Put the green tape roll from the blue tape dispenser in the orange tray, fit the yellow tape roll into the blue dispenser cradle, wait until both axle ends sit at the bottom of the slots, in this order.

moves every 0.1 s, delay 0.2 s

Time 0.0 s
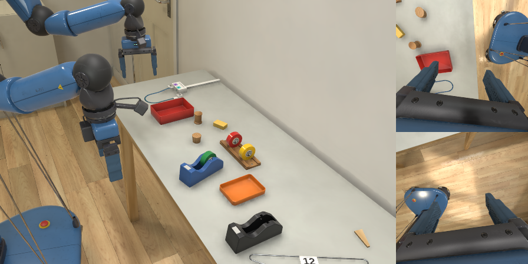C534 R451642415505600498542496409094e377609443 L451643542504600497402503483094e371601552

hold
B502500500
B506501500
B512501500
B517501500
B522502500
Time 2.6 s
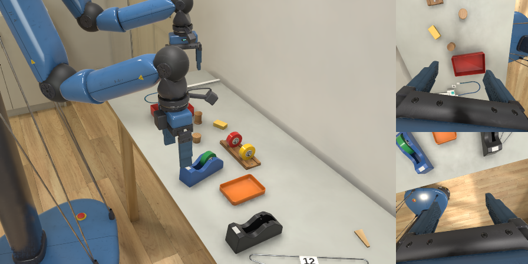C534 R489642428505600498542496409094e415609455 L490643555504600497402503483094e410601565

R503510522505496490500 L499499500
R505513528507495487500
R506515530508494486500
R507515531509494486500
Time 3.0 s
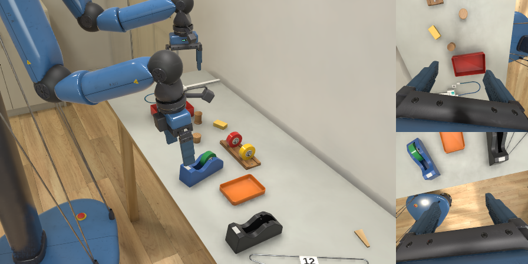C534 R491645435516599505545497411090e411610457 L490643555504600497402503483094e410601565

R507514531510494486500
R506514531509493487500
R505514531509493487500
R505514531510494487500
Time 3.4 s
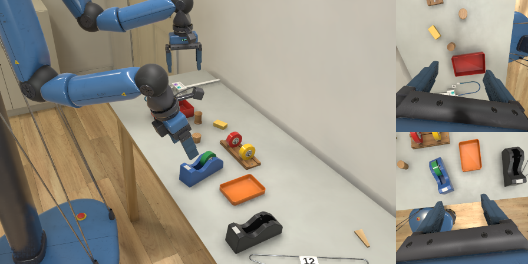C534 R494652449535592520553498415076e400612461 L490643555504600497402503483094e410601565

R505514531511494487500
R505513531511494487500
R505512530510494488500
R505511527509494489500
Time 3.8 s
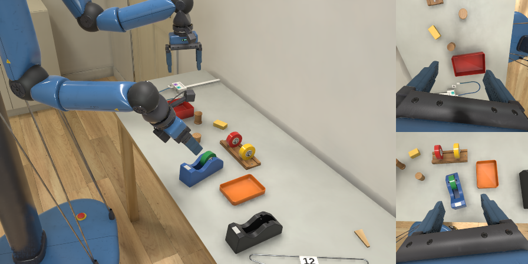C534 R497658462548579537561500421076e393613464 L490643555504600497402503483094e410601565

R503509520507496492500
R501506513505498495500
R500502506503498497500
R500500502
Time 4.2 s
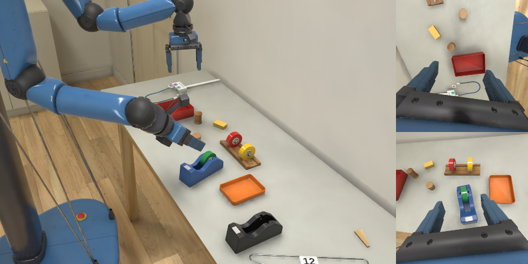C534 R498663473556567549566500425076e389613465 L490643555504600497402503483094e410601565

R500500500500500500500
hold
R501501501500500500466
R507507504
R514515508
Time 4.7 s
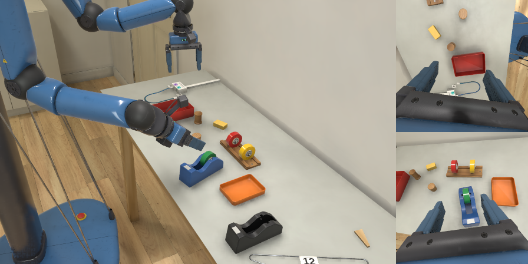C534 R498663474556565551567500426076e389613465 L490643555504600497402503483094e410601565

R521524513
R525528515500499500500
R521525513
R515519511
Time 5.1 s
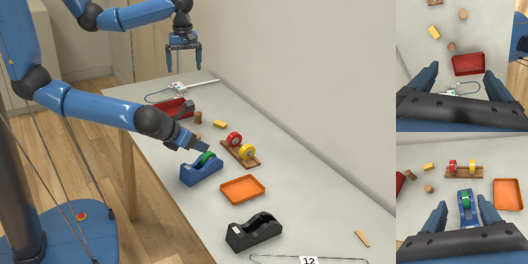C534 R504670477556565551567500426056e395613464 L490643555504600497402503483094e410601565

R511515509
R508511507500500500460
R504506505500500500460
R501502501500500500460
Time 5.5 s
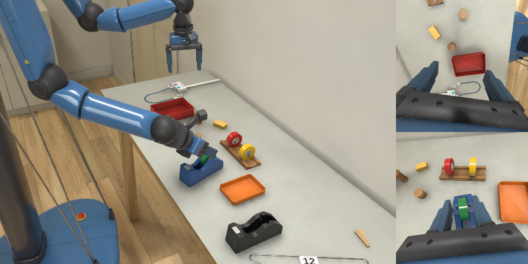C534 R512679482556565551568500427042e406612463 L490644555504600497402503483094e410601565

hold
R500500500500500500464
hold
hold
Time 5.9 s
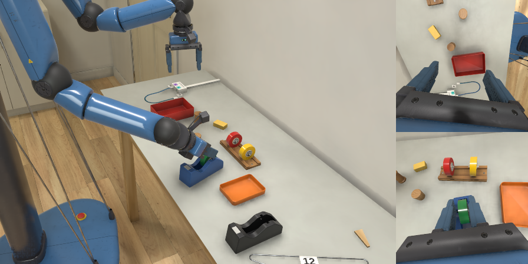C534 R513681484555565552568500427022e408611463 L490643555504600497402503483094e410601565

hold
hold
R500491500
R500480500
R500469500
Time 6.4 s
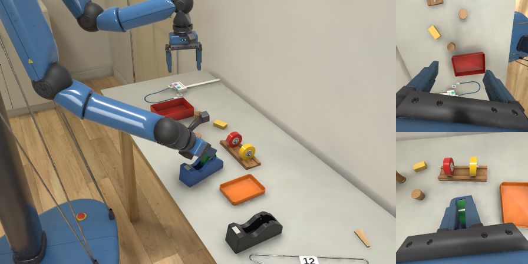C534 R513680484555565551568500427018e408611463 L490643555504600497402503483094e410601565

R501464498500501500500
R509470485501506499500
R520481471501511499500
R527491463501514499500
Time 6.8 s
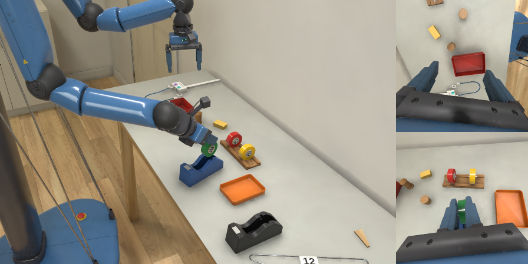C534 R514667482556565550566500425018e403612463 L490643555504600497402503483094e410601565

R528499459501515498500
R527502460501515498500
R524502464500514499500
R517501473499511499500
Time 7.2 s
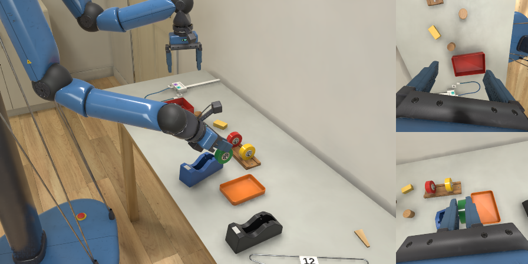C534 R525664466567563539549501413018e408611461 L490643555504600497402503483094e410601565

R511500483500508499500
R504500492
R501499497
hold
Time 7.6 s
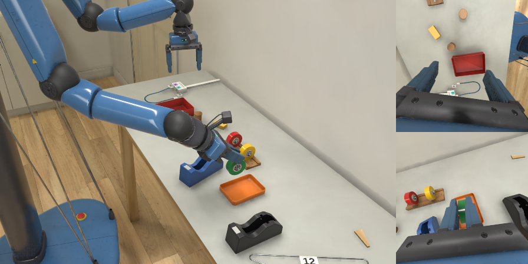C534 R532665456573562529536501407018e414610459 L490643555504600497402503483094e410601565

hold
R505507502
R510515505
R514525506
R516533506
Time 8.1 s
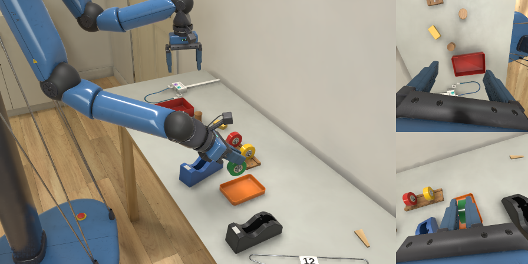C534 R533666455573562529536500407018e415609458 L490643555504600497402503483094e410601565

R511531505
R504525502
R500517500
R499510499499500500526
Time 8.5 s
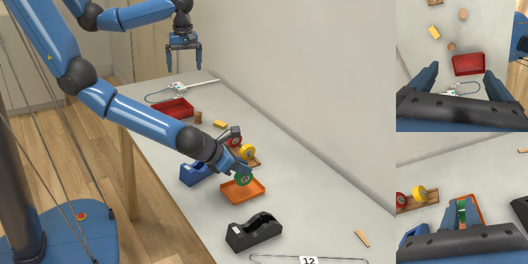C534 R539678458573562529536500407018e427605457 L490643555504600497402503483094e410601565

R499505499
R499502500500500500500
hold
hold
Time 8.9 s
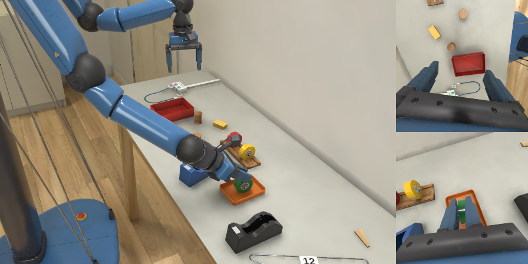C534 R539684458573562528536500407024e432602456 L490643555504600497402503483094e410601565

hold
hold
hold
hold
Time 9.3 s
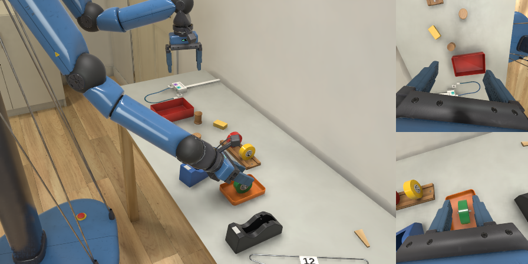C534 R539684458573562528536500407044e432602455 L490643555504600497402503483094e410601565

R500489501
R500478504500500500522
R498474517500499500500
R497474532500497499500
R496482544501495499500
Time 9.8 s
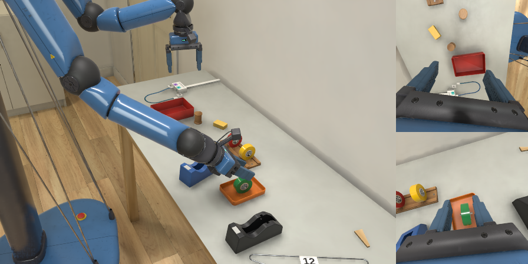C534 R539678459573562528536500407044e428604457 L490643555504600497402503483094e410601565

R496492550501495499500
R496498549500495499500
R496500546500495499500
R497500535
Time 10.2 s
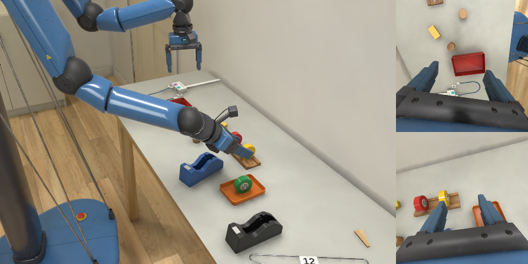C534 R538672479572561533542500409066e421607462 L490643555504600497402503483094e410601565

R498500522501498500500
R499500510
hold
R500499500
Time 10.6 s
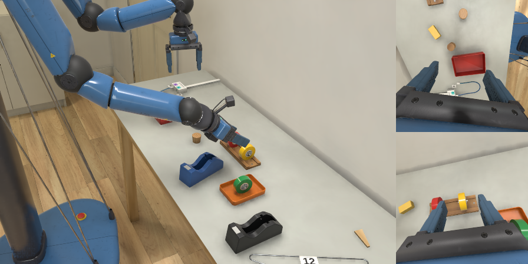C534 R537672492570561537546500411066e421608466 L490643555504600497402503483094e410601565

R500499500
R501501501500500500476
R507508504
R513515507
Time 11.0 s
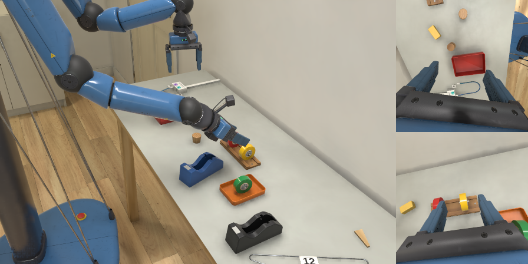C534 R537672492570561537546500411066e421608467 L490643555504600497402503483094e410601565

R516519509
R516519509500499500500
R513515507
R510511505500500500500
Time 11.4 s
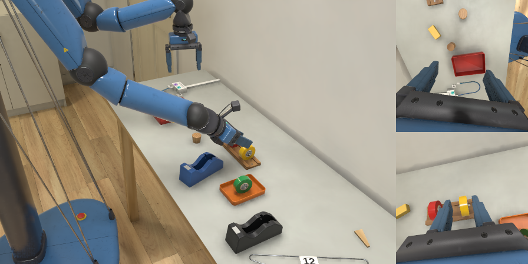C534 R542679496570560537547500412042e430603468 L490643555504600497402503483094e410601565

R506507502500501500460
R502503500499500500460
R500501500499500500460
hold
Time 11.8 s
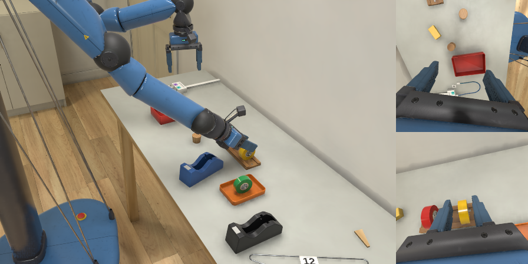C534 R546683497571560537546500411042e446594470 L490643555504600497402503483094e410601565

R500499500500500500464
hold
hold
hold
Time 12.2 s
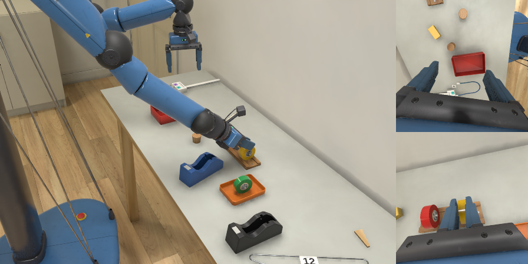C534 R546683497571561537547500411018e447593470 L490643555504600497402503483094e410601565

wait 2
R501494502501499500500
R500488501
R499486499500500500500
R497480498
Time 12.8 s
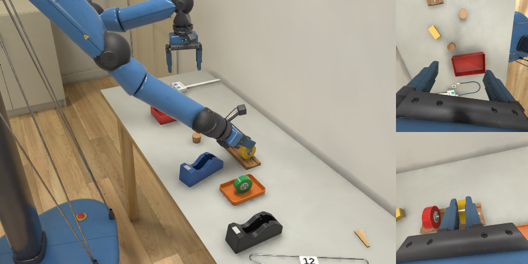C534 R547682498570560538547500412018e446594470 L490643555504600497402503483094e410601565

R495471498
R491468495500499500500
R479472489500497501500
R467480482499494501500
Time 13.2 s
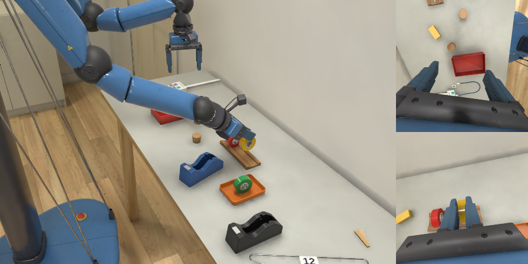C534 R545672497570561538547500412018e433602469 L490643555504600497402503483094e410601565

R459489478499493501500
R457496477500492501500
R456501477500492501500
R457502478499492501500
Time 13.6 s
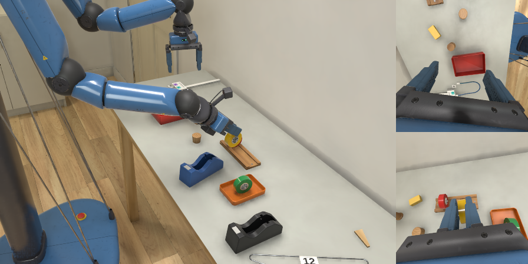C534 R530664489565563542554500416018e416609465 L490643555504600497402503483094e410601565

R459502479499492501500
R461502480499493501500
R470502485500494501500
R481501491500496501500
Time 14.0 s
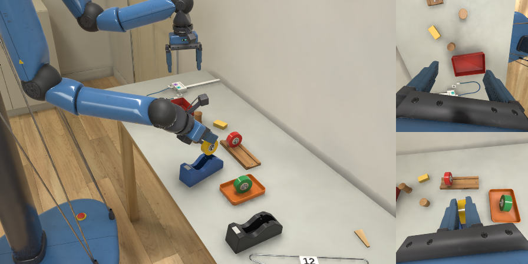C534 R511665479559565548564500423018e401612463 L490643555504600497402503483094e410601565

R491501495500498500500
hold
hold
hold
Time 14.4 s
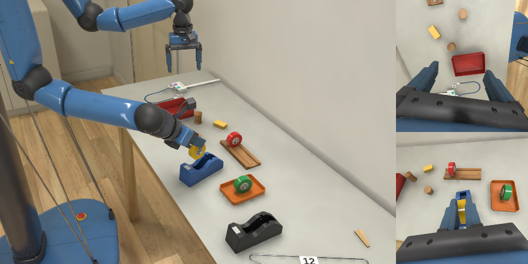C534 R504666475556565551567500426018e394613464 L490643555504600497402503483094e410601565

R508502508
R516506515
R520512518
R519517517
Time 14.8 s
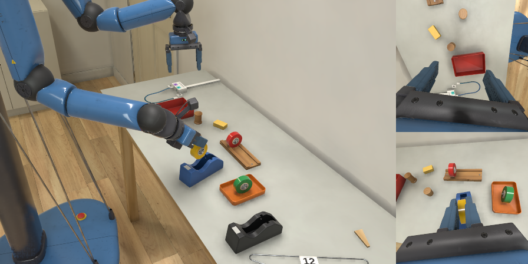C534 R506666477556565551567500426018e396613464 L490643555504600497402503483094e410601565

R512519512
R505520505
R501517501
R499513500
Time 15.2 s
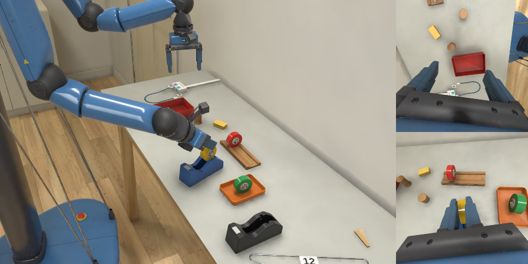C534 R513674484556565551567500426018e404612463 L490644555504600497402503483094e410601565

R499510499
R500509500
R500506500
hold
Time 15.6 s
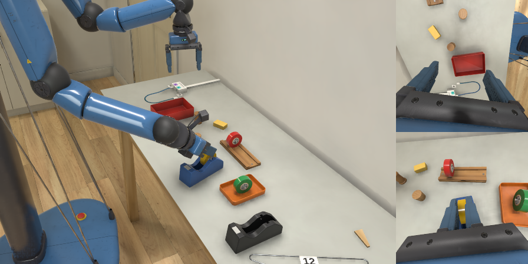C534 R513680483556565551567500426018e407611463 L490643555504600497402503483094e410601565

hold
hold
R500501500500500501522
hold
hold
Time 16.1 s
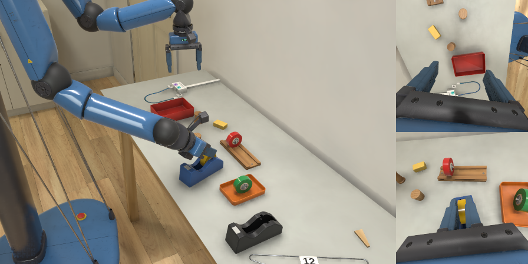C534 R513681484556565551567500426018e407611463 L490643555504600497402503483094e410601565

hold
hold
hold
hold
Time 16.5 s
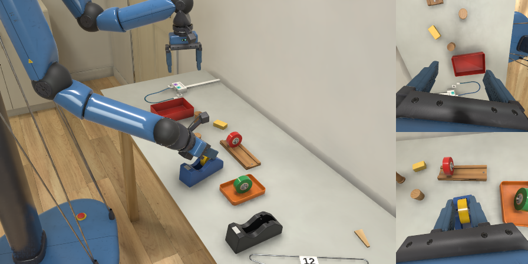C534 R513681484556565551567500426039e407611463 L490643555504600497402503483094e410601565

R499499500
R497495498
R494488495
R489481490500500500530
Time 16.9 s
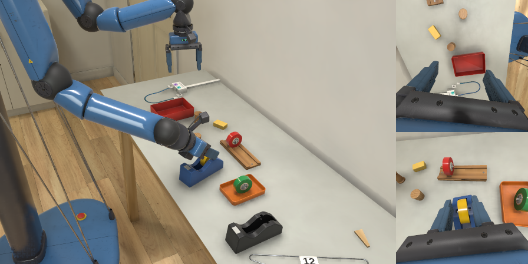C534 R513681484556565551567500426040e408611463 L490643555504600497402503483094e410601565

R483476484
R479474481
R477473479
R479477481
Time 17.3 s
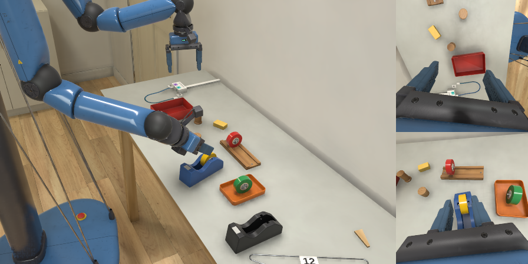C534 R507672478556566551567500426040e400612463 L490643555504600497402503483094e410601565

R484484486
R491491492
hold
hold
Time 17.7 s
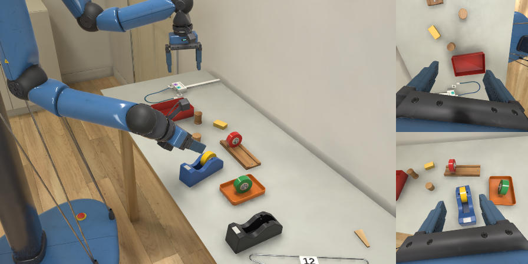C534 R499663471556565551567500426070e391613464 L490643555504600497402503483094e410601565

hold
hold
hold
hold
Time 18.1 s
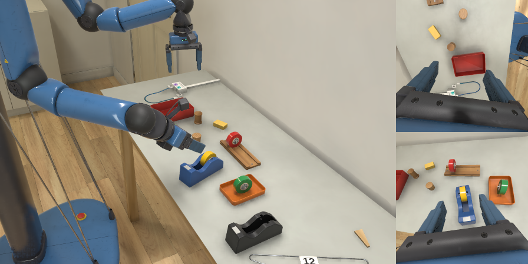C534 R499663470556565551567500426070e391613465 L490643555504600497402503483094e410601565

hold
hold
hold
hold
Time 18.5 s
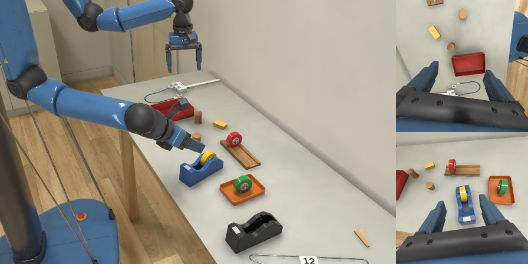C534 R499663470556565551567500426070e391613465 L490643555504600497402503483094e410601565

hold
hold
hold
hold
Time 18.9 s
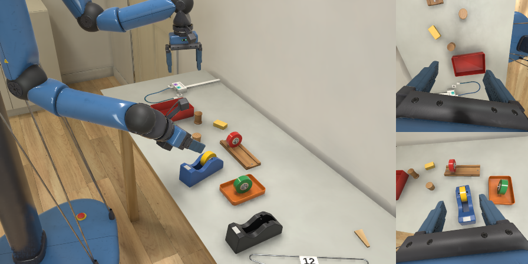C534 R499663470556565551567500426070e391613465 L490643555504600497402503483094e410601565

hold
hold
hold
